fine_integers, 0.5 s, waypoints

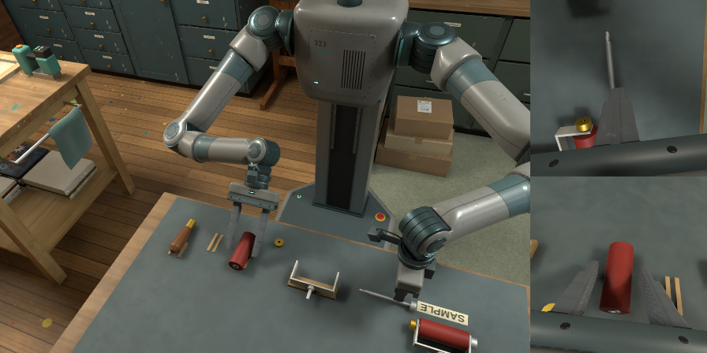R 655 -104 41, 73 2 -68, 2 -100 0, 60. L 649 296 38, 0 0 -100, -100 -3 0, 0. Camera 1150 226 915, -62 -31 -72, -37 93 -7
65544,-10359,4083,-28736,-336,-12476,6020,64900,29623,3759,22529,-21832,-6,0

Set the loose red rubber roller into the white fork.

65545,-10359,4081,-28737,-333,-12474,6020,65484,32346,6100,22343,-22424,-415,3000
